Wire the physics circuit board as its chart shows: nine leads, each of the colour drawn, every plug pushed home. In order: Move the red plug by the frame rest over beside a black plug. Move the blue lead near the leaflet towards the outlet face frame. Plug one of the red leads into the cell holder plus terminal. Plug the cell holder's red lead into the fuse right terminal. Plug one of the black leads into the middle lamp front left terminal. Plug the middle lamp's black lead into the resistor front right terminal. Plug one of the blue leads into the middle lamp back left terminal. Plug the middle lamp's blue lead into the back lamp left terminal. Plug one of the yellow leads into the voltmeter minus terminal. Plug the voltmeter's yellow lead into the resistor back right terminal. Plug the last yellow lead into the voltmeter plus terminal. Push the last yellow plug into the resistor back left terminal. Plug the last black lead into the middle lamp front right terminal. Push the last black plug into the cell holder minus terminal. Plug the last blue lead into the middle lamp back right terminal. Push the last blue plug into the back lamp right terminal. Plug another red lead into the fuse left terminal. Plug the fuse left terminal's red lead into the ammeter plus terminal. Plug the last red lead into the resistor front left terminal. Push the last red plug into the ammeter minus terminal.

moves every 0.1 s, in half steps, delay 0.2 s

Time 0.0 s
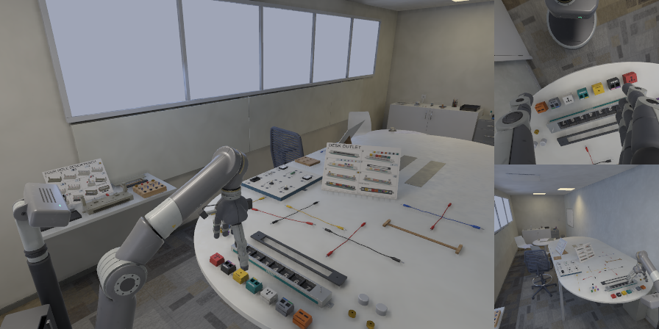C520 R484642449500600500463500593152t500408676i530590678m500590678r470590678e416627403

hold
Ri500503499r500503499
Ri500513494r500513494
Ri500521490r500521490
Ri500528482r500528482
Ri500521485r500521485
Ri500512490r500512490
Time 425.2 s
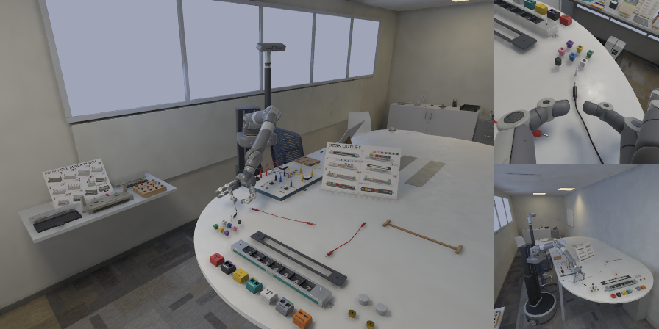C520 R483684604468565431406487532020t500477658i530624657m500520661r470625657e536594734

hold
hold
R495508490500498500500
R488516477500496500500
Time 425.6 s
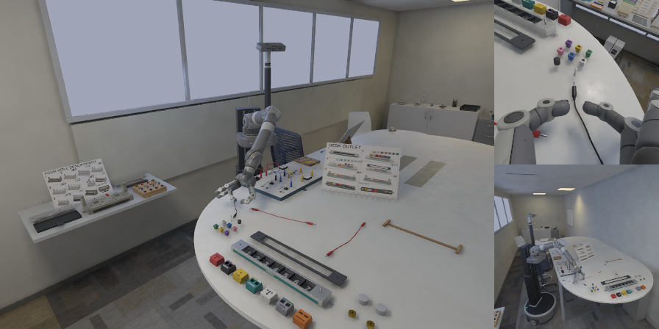C520 R482684604467565432406488533020t500477658i530624657m500520661r470625657e536594734

R483522468500494502500
R483524464500492500500
R485528467498494500500
R487530469498494500500
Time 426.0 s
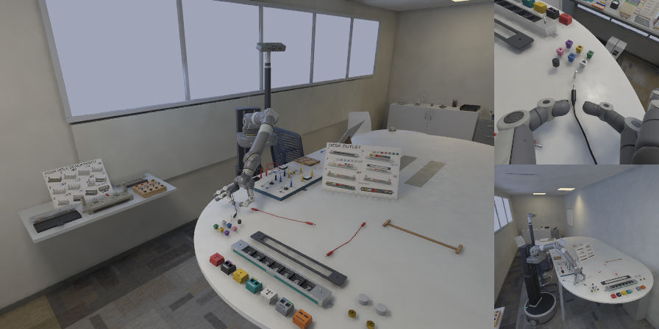C520 R480687599469565431406487530020t500477658i530624657m500520661r470625657e531599731

R494532479
R495528491
R498520498
R500510500t500505500m500495500
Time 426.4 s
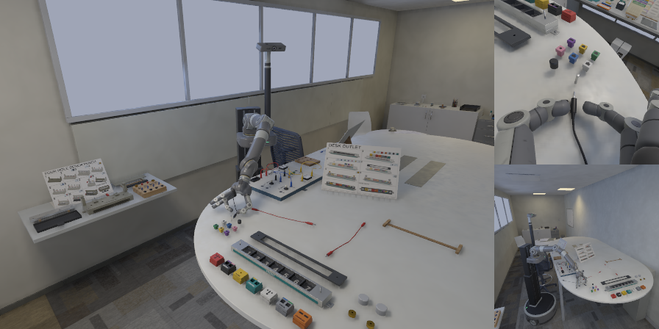C520 R477693593471565430405487527020t500477658i530624657m500520661r470625657e524608728

Rm500494500
R498502502t500505500
Rt500504500m500494500
Rt500504500m500494500
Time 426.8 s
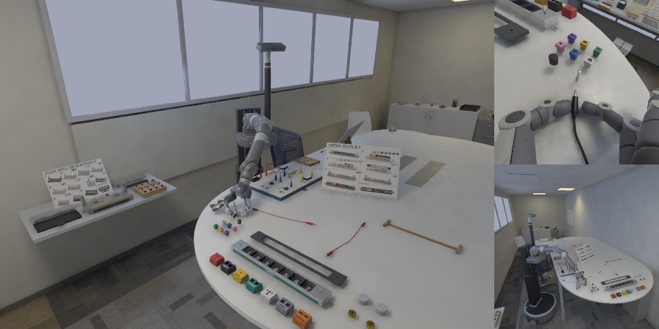C520 R477696593472565429404487526014t500480658i530624657m500517661r470625657e523610727

Rm500494500
Rt500504499m500494499
Rt500504497i500498501m500491495r500497503
Rt500509493i500495504m500483488r500493506
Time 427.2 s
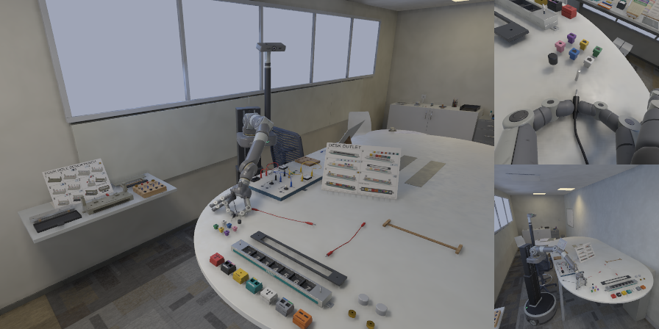C520 R477696593472565429404487526005t500483658i530624657m500511661r470625657e523610727

Rt500512492i500493506m500479485
R502500498t500511493i500492506m500482487r500493506
R504498498t500512492i500492506m500480485r500492506
R502496498t500513491i500492506m500478484
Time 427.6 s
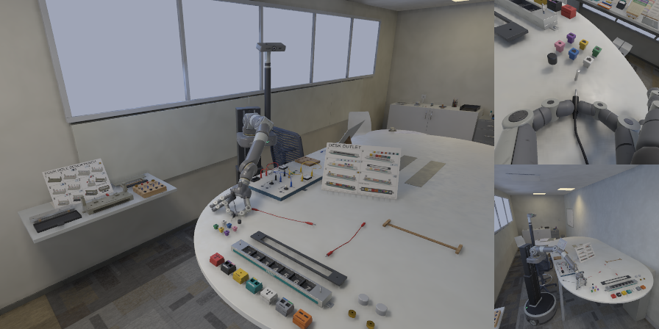C520 R477696593471565429405487527004t500483658i530620660m500511661r470622659e523610727

R500486498t500514491i500492505m500477483r500492506
R500482498i500492505r500492506
R500486500t500513492i500492505m500478485r500492505
Rt500509494i500492505m500483489r500492505
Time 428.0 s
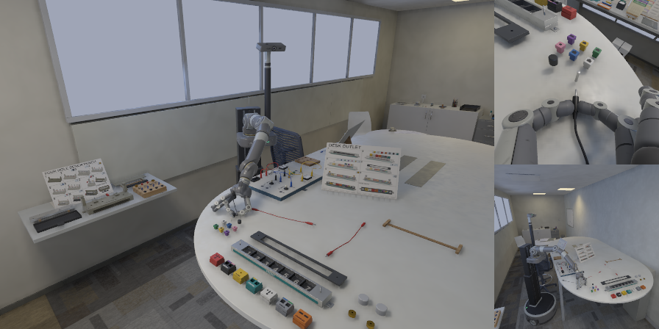C520 R477695593471565429404487526004t500484658i530611668m500511661r470616664e524609728

Rt500506496i500492505m500489492r500492505
Ri500492504r500492505
R498498500i500495502r500492505
Rr500492504
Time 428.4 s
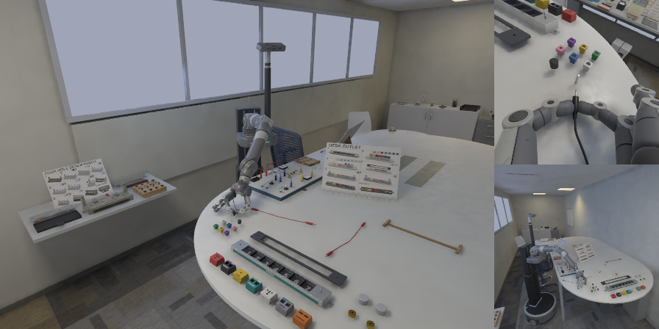C520 R477693593472565429404487526004t500484658i530601674m500511661r470607670e524608728

Ri500498501m500488492
Rt500508495m500485490
Rt500510494m500483489r500496502
R500502500t500511493m500481487
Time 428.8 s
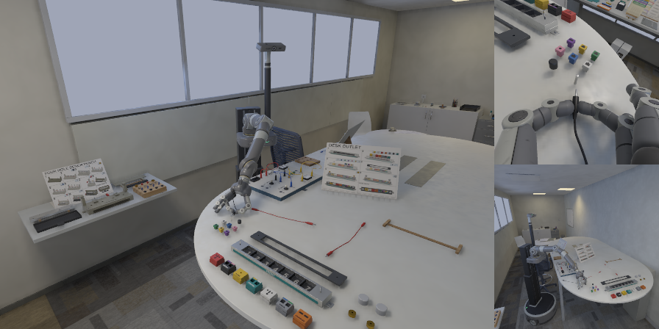C520 R477693593472565429404487526004t500483658i530596676m500511661r470599675e524608728

R504502500t500513492m500479485
R504504498t500514491m500477483
hold
Rt500515491m500475483
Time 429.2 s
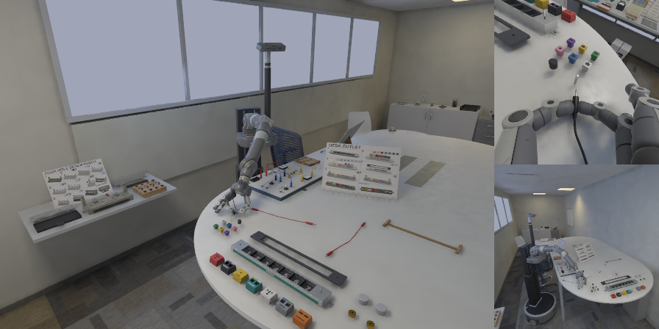C520 R477693593471565429404487526004t500484658i530595677m500511661r470598675e524608728

hold
hold
R502496502
R502488504
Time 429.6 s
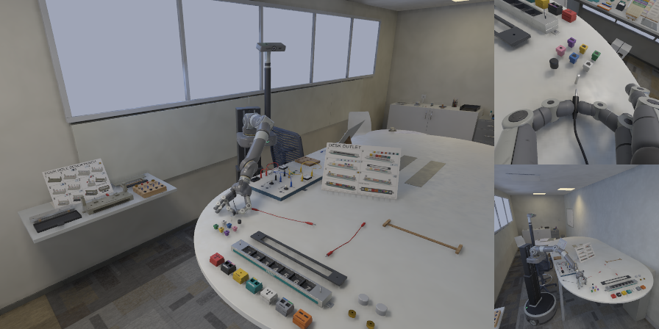C520 R477693593471565430405486526004t500484658i530595677m500511661r470598675e524609728

R501476508
R501464514500500500500t500514491i500499500m500477484r500498501
R500458520502498502500t500511494i500498501m500482488r500497501
R504454520503494506500t500507496i500497501m500487492r500497501
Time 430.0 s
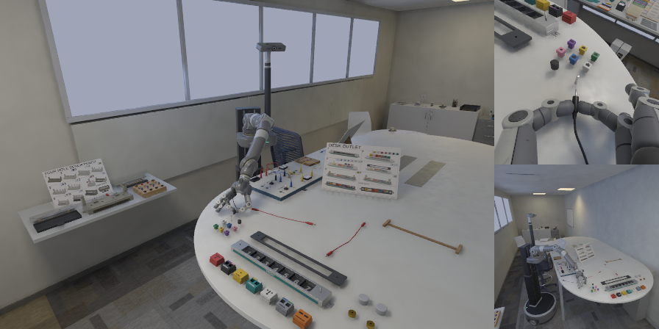C520 R478691594472565429404487526004t500484658i530595677m500511661r470596676e525605729

R510448523507490511500t500508495i500499500m500486491
R512444527509488515500r500500499
R513440529510486519500t500510495i500502499m500484490r500501499
R517436532512482523500t500511494m500482488r500502499
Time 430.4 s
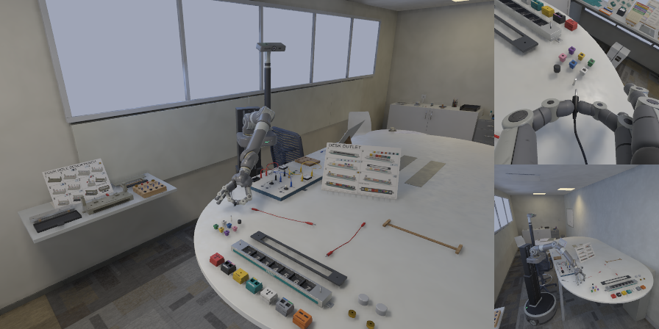C520 R479680598472565430404482522004t500483658i530592677m500511661r470592677e527593732

R519434534516478527500t500513493m500479486
R521434536517474530500t500514491m500477484
R523438536519470534500t500515490m500475482
R523444536523468536500
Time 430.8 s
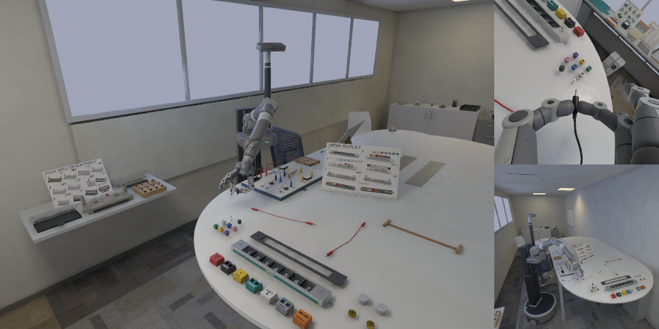C520 R482668605470566431406466508004t500483658i530594677m500511661r470594676e532580739

R523450536525466538500
R521450536525464540500
R519448538525464540500
R517448540525464538500
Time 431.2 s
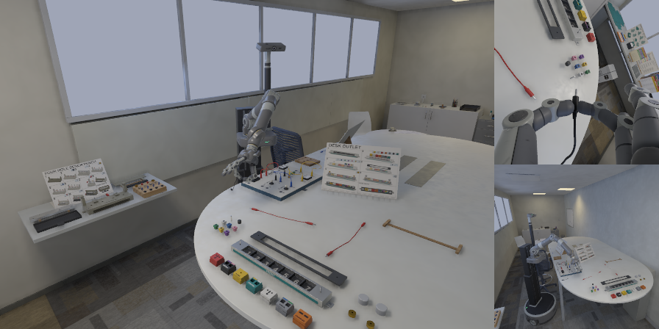C520 R488654614469568434423441476004t500484658i530594677m500511661r470594676e536569747

R514448541525462538500
R510448543527462539500
R504448543527462539500
R502448542527462539500
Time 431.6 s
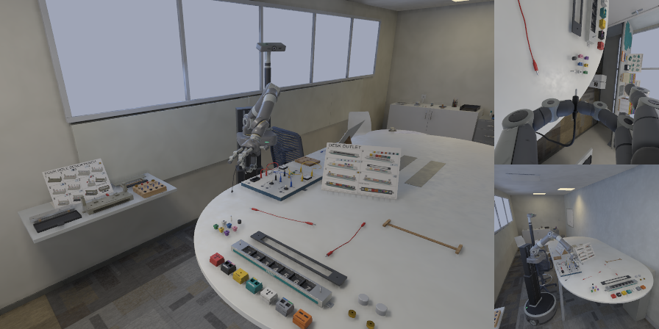C520 R492642623467570437455429446004t500484658i530594677m500511661r470594676e538559756

R501452538527462537500
R499458532527462537500
R498464524527462535500
R496470518525464532500
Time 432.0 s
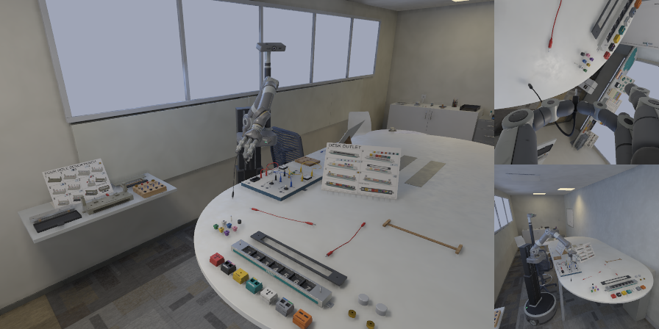C520 R493631633465572440495435424004t500484658i530594677m500511661r470594676e535549765

R493478507523466530500
R494484501522470528500
R495492493520474524500
R495496490518476522500
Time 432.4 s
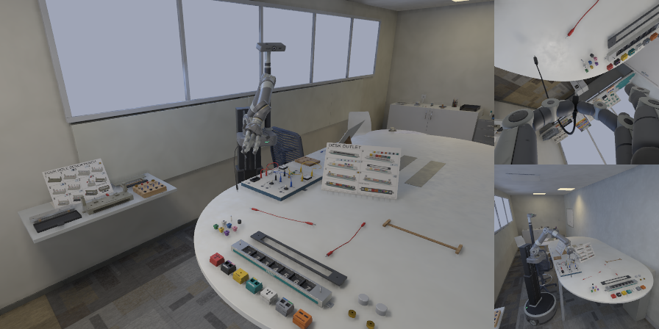C520 R492625637463574444533454418004t500484658i530594677m500511661r470594676e531545769

R495502486515480517500
R496506482511484513500
R498508482507488509500
R500508482505490507500
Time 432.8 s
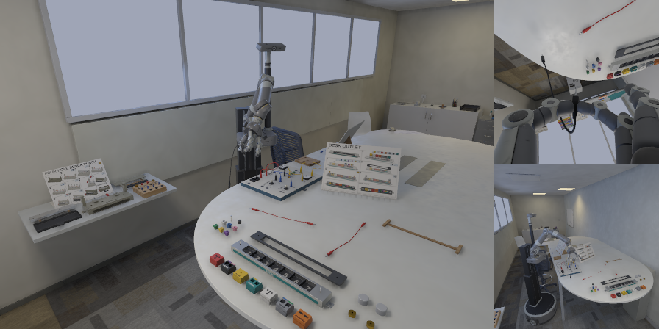C520 R491624635461575447555473421004t500484658i530594677m500511661r470594676e529546766

R501506486504494504500t500514492m500477484
R501504490t500511494i500498501m500482488r500498501
R501502494t500507496i500497501m500487492r500497502
Ri500499501r500498501
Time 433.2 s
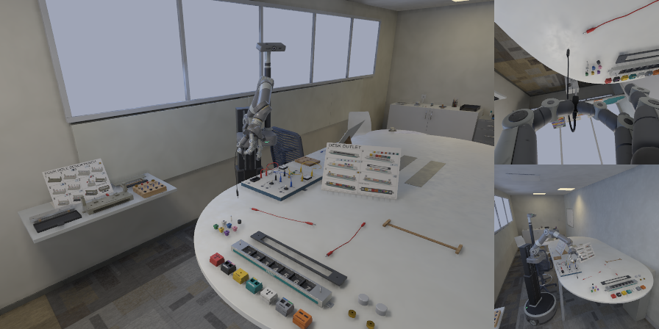C520 R491625631460575448562480424004t500484658i530594677m500511661r470594676e528549762

Rr500501500
R500500500500498502500i500502499
hold
R500498500500500500500
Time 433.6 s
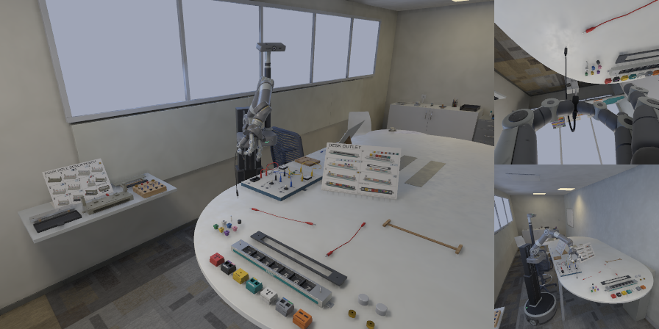C520 R491626630460575448562480424004t500483658i530593677m500511661r470592677e528549762

R500498502
hold
R500500500
hold
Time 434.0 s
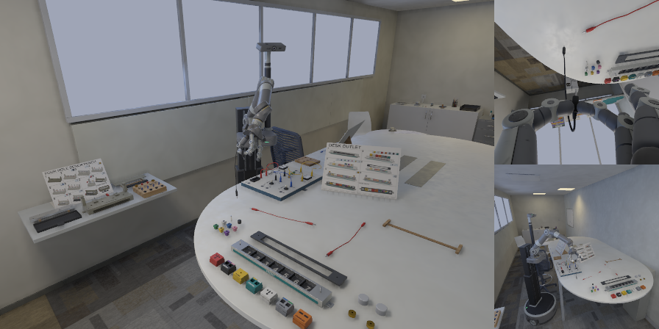C520 R491626630460575447563480425004t500483658i530594677m500511661r470594677e528549762

hold
hold
hold
hold
